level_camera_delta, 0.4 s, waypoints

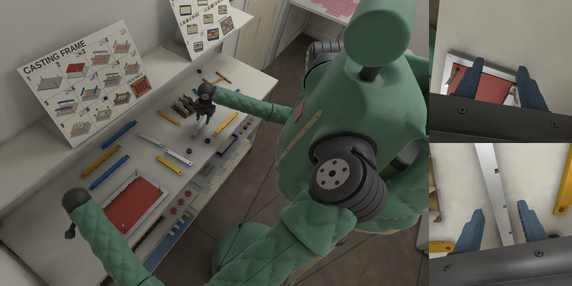R 71 1166 1093, 0 100 0, 91 0 -41, 46. L -340 1092 432, 0 100 0, -90 0 43, 46. Base. Camera 2027, 9 78 62, 99 -12 0

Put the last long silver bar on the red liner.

R498525500501502500492 L500500500500500500499 B500500500
